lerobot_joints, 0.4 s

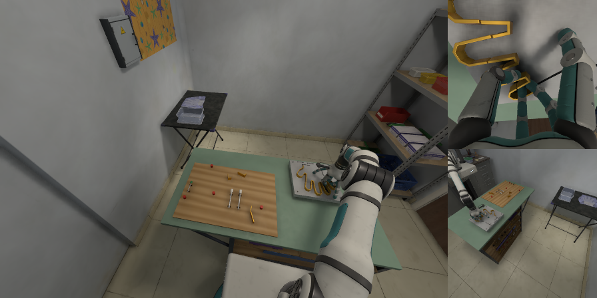R joints 25 70 52 -1 60 39, 695 -301 884, -3 1 -100, 43 -90 -2, 15, tips 0 -18 146, 89 -29 145, 8 11 146, -9 11 146, -89 -29 145. Torso joints 763. Base. Head 11 44. Camera 24 201 1714, 70 14 -70, 20 -98 0
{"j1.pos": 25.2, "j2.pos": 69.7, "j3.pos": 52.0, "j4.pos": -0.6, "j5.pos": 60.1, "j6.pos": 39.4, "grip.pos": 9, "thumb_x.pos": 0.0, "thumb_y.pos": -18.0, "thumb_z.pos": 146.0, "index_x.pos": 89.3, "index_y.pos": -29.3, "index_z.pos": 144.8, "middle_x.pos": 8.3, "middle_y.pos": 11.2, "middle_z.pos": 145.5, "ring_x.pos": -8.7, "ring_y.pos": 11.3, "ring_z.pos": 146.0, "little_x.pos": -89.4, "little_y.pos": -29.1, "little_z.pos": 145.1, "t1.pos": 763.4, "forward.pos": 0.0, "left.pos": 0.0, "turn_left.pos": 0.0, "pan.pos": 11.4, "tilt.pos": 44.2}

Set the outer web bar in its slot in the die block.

{"j1.pos": 25.2, "j2.pos": 69.6, "j3.pos": 52.1, "j4.pos": -0.6, "j5.pos": 60.2, "j6.pos": 39.4, "grip.pos": 12, "thumb_x.pos": 0.0, "thumb_y.pos": -20.2, "thumb_z.pos": 145.7, "index_x.pos": 89.1, "index_y.pos": -29.3, "index_z.pos": 144.9, "middle_x.pos": 9.8, "middle_y.pos": 13.1, "middle_z.pos": 145.0, "ring_x.pos": -10.5, "ring_y.pos": 13.0, "ring_z.pos": 145.5, "little_x.pos": -89.7, "little_y.pos": -28.8, "little_z.pos": 144.4, "t1.pos": 763.4, "forward.pos": 0.0, "left.pos": 0.0, "turn_left.pos": 0.0, "pan.pos": 11.4, "tilt.pos": 44.2}
